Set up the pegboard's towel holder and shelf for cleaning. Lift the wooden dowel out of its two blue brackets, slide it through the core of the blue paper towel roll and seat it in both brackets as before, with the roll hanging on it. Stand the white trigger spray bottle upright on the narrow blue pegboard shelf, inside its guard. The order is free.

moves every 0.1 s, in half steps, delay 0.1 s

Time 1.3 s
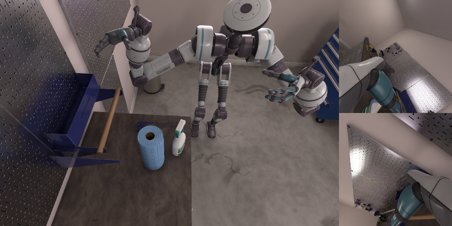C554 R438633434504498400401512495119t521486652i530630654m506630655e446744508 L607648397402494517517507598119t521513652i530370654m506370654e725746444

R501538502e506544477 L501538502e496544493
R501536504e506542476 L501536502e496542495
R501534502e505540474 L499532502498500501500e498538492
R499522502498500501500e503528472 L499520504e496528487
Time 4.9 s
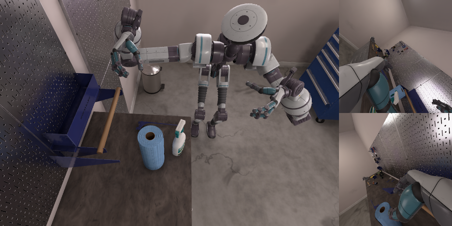C554 R461641411547559434421495439054t521520653i530595655m506595654e432707521 L591664392401501511511503599119t521530642i530354643m506354644e715756434

R523502473509480510500m500501500 L486508496501498498500
R525504470512478511500 L486510494501498498500
R528506467512474513500 L481510493501498498500
R534508465512470513500 L479510493501498498500
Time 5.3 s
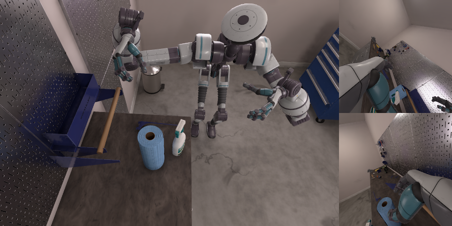C554 R466642406551568447432495427056t521520653i530596655m506596654e434707506 L588666391401503510510502599119t521530642i530354643m506354644e713756433

R537512462513466515500 L477510492501496496500
R537512461511464516500 L477512492503496495500
R537514461508464514500 L477512492
R538516464508464514500 L479514491501498498500
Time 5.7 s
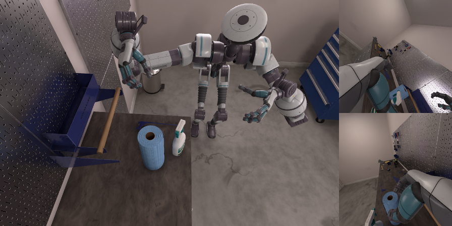C554 R474645398554577466453495412056t521520653i530596655m506596654e439706491 L583669389400505508508500600119t521530642i530354643m506354644e709756431

R536518467508464514500 L477512494501496498500
R536518467506464513500e519492457 L477512494501496496500
R536520465503464512500e517494464 L477512492501496496500
R535520469501462510500e518496462 L477512492
